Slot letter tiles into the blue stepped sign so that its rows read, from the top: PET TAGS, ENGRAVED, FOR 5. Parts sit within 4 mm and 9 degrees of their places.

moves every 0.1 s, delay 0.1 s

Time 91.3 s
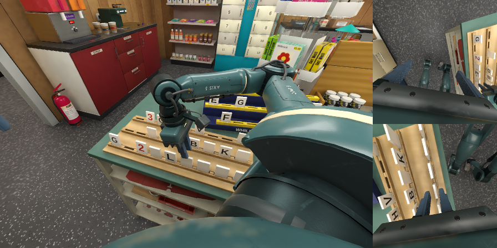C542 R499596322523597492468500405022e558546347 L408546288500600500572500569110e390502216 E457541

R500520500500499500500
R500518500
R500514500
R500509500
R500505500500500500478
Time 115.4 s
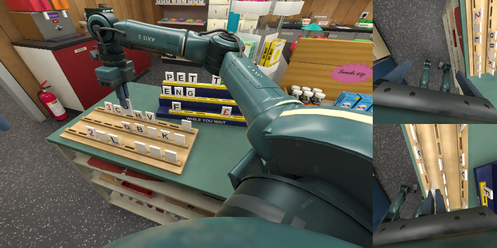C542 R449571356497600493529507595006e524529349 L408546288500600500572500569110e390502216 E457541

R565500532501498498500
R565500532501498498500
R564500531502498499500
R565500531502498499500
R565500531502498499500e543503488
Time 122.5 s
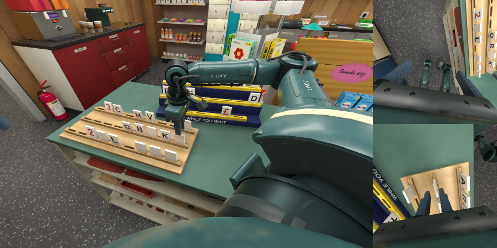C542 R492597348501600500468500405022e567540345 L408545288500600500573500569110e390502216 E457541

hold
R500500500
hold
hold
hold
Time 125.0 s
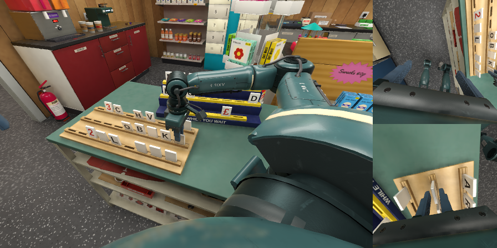C542 R491605347499600500469500405022e567542345 L408545288500600500572500569110e390502216 E457541

hold
hold
hold
hold
hold
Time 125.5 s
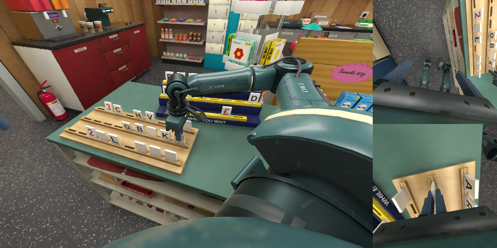C542 R491606347499600500469500405006e567542345 L408545288500600500572500569110e390502216 E457541

R500499500
R500495500
R500488500
R501474500500501500500
R503461502500503500500
R509455506500511500500e508487496
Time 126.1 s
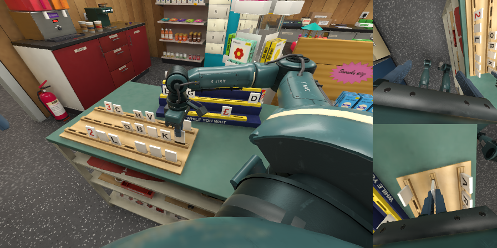C542 R492598347499600501468500405006e567541344 L408545288500600500572500569110e390502215 E457541

R516457512500520500500e515486493
R526469519499531500500
R533482524499540500500
R538493527500545500500
R539498528500547500500
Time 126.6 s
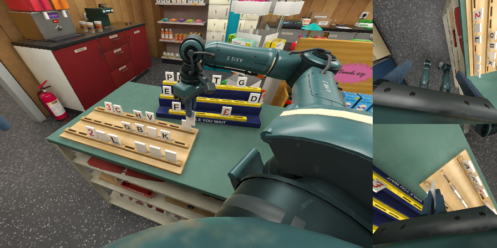C542 R503582356499600500426499433006e575537340 L408546288500600500573500569110e390502215 E457541

R539500529500548500500
R539500529500548500500
R539500529500548499500
R540501529500549499500
R539501529500549500500
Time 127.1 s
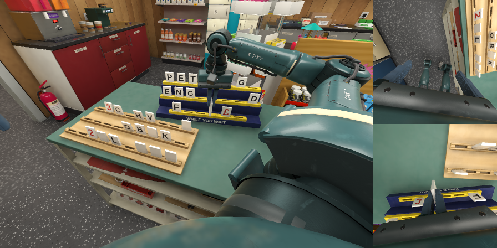C542 R524582371500600500401500513006e586540333 L408546288500600500572500569110e390502216 E457541

R539500529501548500500
R539500528500548500500
R539500528500548500500
R539500529500549500500
R538500528500547499500
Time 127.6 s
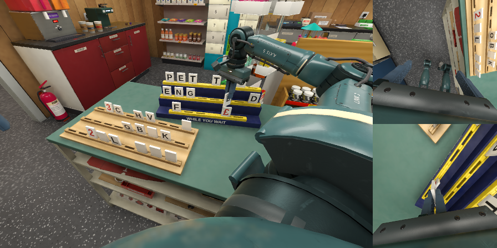C542 R544582387500600500446500584006e591540329 L408546288500600500572500569110e390502215 E457541

R535500526500543499500
R531500523501538500500
R523500517501529500500
R515500511501520500500
R508500506500510499500
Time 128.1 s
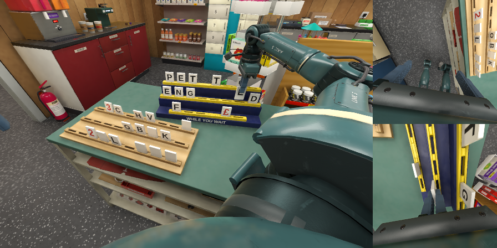C542 R560582398500600500510500599006e589540330 L408546288500600500572500569110e390502215 E457541

R503500503500504499500
R500502501500501500500
R500505500
R500506500
R500505500
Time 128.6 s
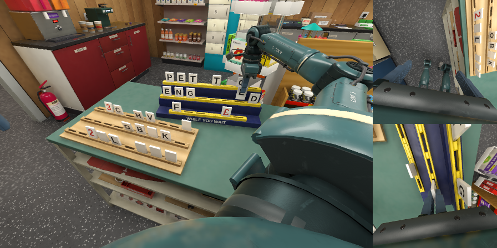C542 R561584399500600500517500599006e589540331 L408546288500600500572500569110e390502216 E457541

R500503500
hold
hold
hold
R499503500
R499505499
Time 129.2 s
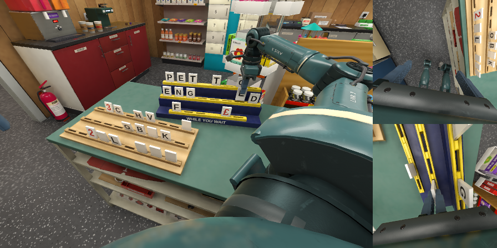C542 R561585399500600500516500599006e589540330 L408546288500600500572500569110e390502216 E457541

R500507499
R502508500
R503509500
R502509500
R500508500
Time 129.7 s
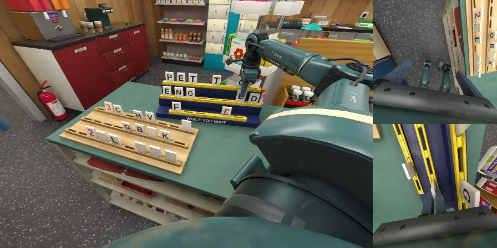C542 R562589399500600500516500599006e590541330 L408546288500600500573500569110e390502216 E457541

R499507500
R499504500
hold
hold
R500502500500500500516
R500499500
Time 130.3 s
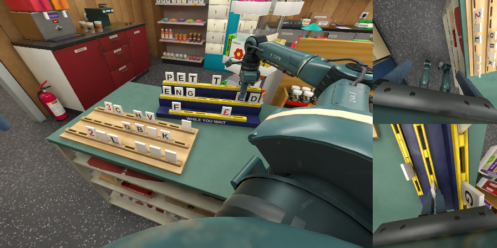C542 R562590399501600500516499599006e590541330 L408546288500600500573500569110e390502216 E457541

R500494500
R500486499
R499479499500499501500
R497475497500497500500
R490481491500489500500
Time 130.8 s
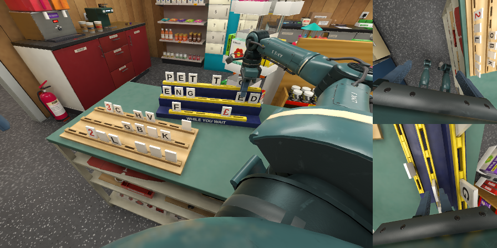C542 R561586399500600500516499599022e590540330 L408546288500600500572500569110e390502216 E457541

R482490484500480500500
R472497475500469500500
R464499467500460500500
R459500462500454500500
R457500460500452500500
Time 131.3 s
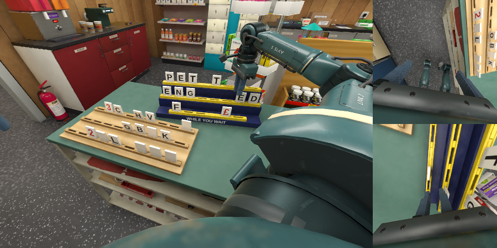C542 R551580389500600501474499597022e592540328 L408546288500600500572500569110e390502216 E457541

R457501460500452500500
R456501460499451500500
R455500460499451500500
R456500460499451500500
R457500460500452500500
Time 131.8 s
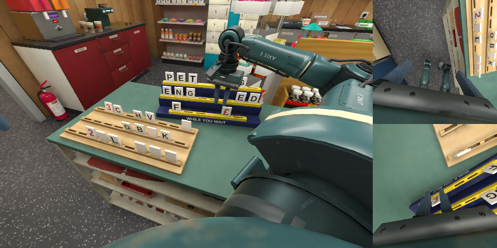C542 R528580368500600501409499542022e591540329 L408546288500600500572500569110e390502216 E457541

R456500460499452500500
R456500460499452500500e475496519 Le500500500
R457500460499452500500
R457499461500452501500
R457501461500453500500
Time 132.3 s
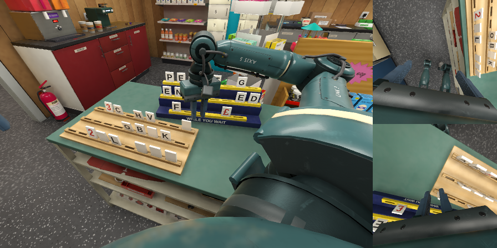C542 R506580347499600501409500458022e580539338 L408546288500600500573500569110e390502216 E457541

R460502464500456500500
R465504468499461500500
R474512476499471500500
R483522484500481500500
R491529492500490501500
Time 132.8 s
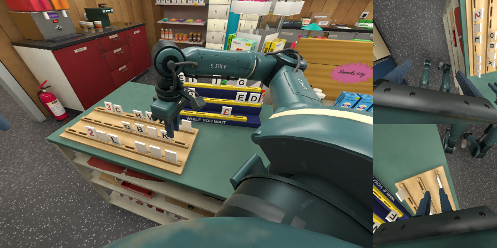C542 R487582329499600500460499408022e560539347 L408546288500600500572500569110e390502216 E457541

R496530497500496501500e499506501
R499525500e501505499
R500518500
R500511500
R501505501
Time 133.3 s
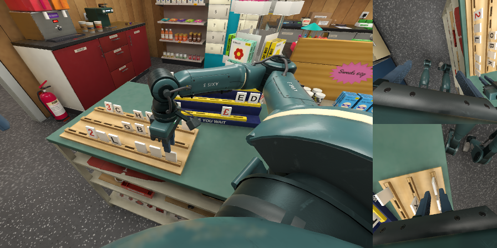C542 R485596327499600500469499405022e558543348 L408546288500600500573500569110e390502216 E457541

R500502501
hold
hold
hold
R500505500
R500511500
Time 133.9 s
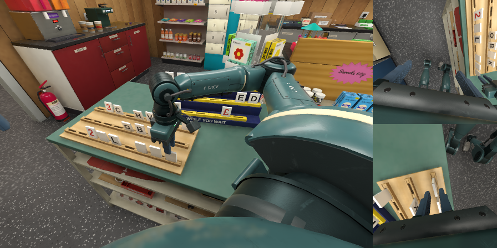C542 R485597327499600500469499405022e558543348 L408546288500600500572500569110e390502216 E457541

R500516500
R500517500
R500515500
R500511500
R500507500
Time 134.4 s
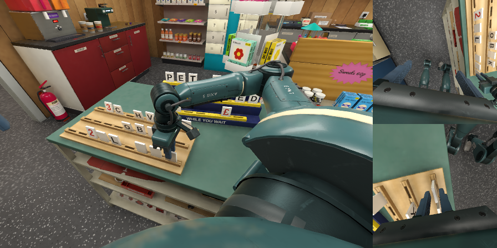C542 R485604327499600500469499405022e558546348 L408546288500600500572500569110e390502216 E457541

R500503500500500500478
R500501500
hold
hold
hold
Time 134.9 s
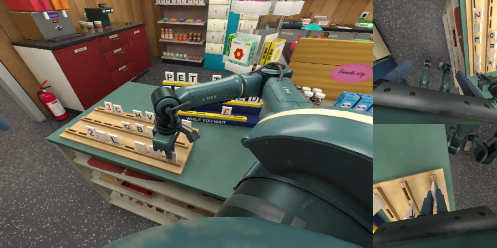C542 R485606327499600500469499405007e558547348 L408546288500600500572500569110e390502216 E457541

hold
R500499500
R500495500
R500488500
R501473501500501500500
R503459504500504500500
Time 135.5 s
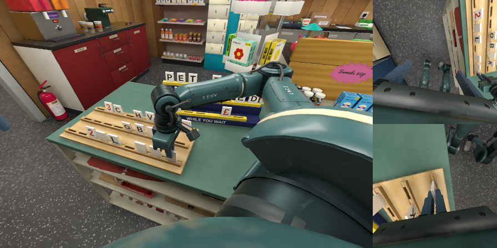C542 R485604327499600500469499405006e558546348 L408546288500600500572500569110e390502215 E457541

R509449512500512500500
R517445522500522500500
R526445534499533500500
R532446544499542500500
R536449549499548500500e527486487
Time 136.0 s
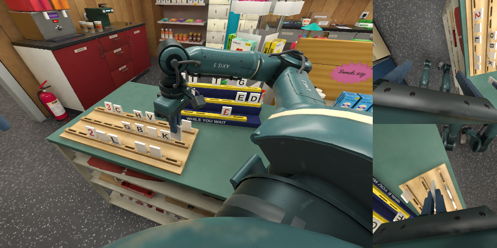C542 R491579336498600500442499418006e565538345 L408546288500600500573500569110e390502216 E457541

R537454550500549500500e521489489
R538466551500550500500
R537481551500550501500
R537493552500550501500
R538498552501550500500
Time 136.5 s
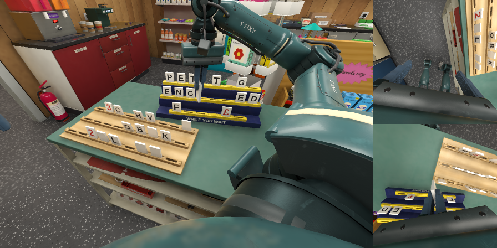C542 R510559362497600500400497492006e576535340 L408546288500600500573500569110e390502216 E457541

R537501552501549500500
R537502552501550500500
R537502553501550500500
R537502552501549500500
R537501552501549500500
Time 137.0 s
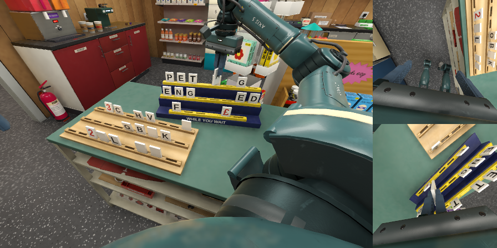C542 R529558389497600502431496573006e578536339 L408546288500600500572500569110e390502215 E457541

R536501551502548499500e481489510
R532501546502543499500
R526502537502535499500
R518510526501524499500
R510517516501514498500
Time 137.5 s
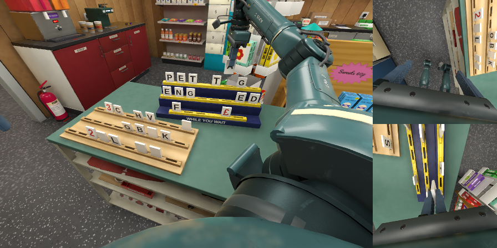C542 R546558412498600504503496600006e568531343 L408546288500600500573500569110e390502215 E457541

R504525509501507498500
R501528504
R500526501
R500521500
R499513500
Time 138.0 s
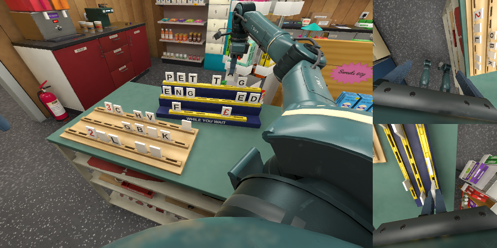C542 R549570416501600505517495598006e568535344 L408546288500600500572500569110e390502215 E457541

R500506500
hold
hold
R500500500
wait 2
R499502500
R498505501500500499500
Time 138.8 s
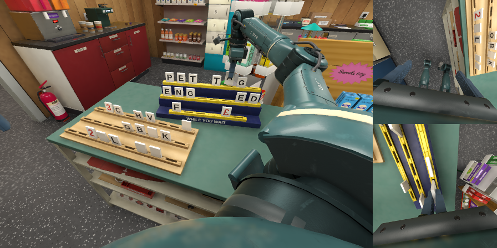C542 R549573416501600505516495598006e569536343 L408546288500600500572500569110e390502216 E457541

R500507501
R502508500
R503509500499500500500
R502510500498500500500
R500509501498500500500
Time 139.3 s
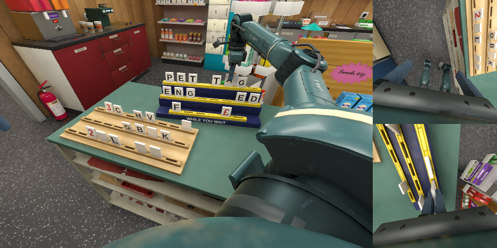C542 R550577417501600505516495599006e569537343 L408546288500600500573500569110e390502216 E457541

R499507501
hold
R499501500
hold
hold
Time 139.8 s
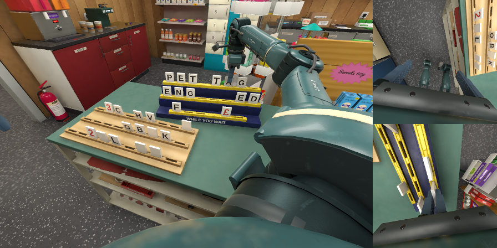C542 R549580417501600503516497599006e568538344 L408546288500600500573500569110e390502216 E457541

R500502500
R500503500
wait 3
R500502500500500500516
R500500500
R500494500
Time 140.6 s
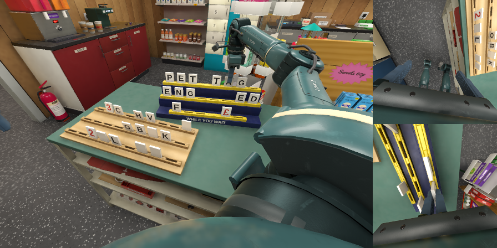C542 R549580417502600504516496599011e569538344 L408546288500600500573500569110e390502216 E457541

R500486499
R499475498500499500500
R497467496500497500500
R490469490500489500500
R482478481500480500500
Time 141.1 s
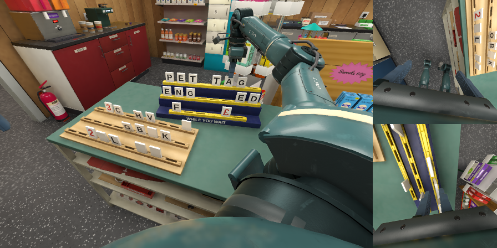C542 R549571416501600504515496599022e568535344 L408546288500600500572500569110e390502215 E457541

R472489469499469500500
R463496461499460500500
R457500455499454500500
R456500453499452500500
R456501452499451500500
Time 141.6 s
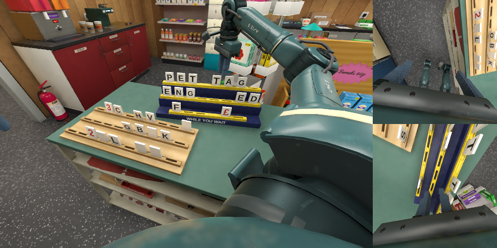C542 R533564400500600504458496591022e575536341 L408546288500600500572500569110e390502216 E457541

R455501453499452500500
R454501452499451499500
R454500452499451499500e488496506
R455500452499451500500e486495507
R454500452499451500500e481494509
